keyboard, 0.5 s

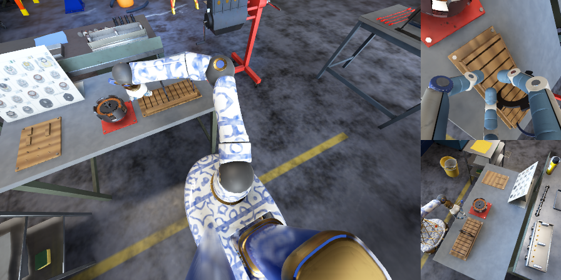R -357 526 552, -25 82 52, 61 -28 74, 23, tips 0 -20 146, 17 9 146, -16 10 146. Base. Camera 688, 0 88 47, 100 0 0

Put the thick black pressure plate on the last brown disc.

> d91 r7 w60 k10 e21 j10 x1
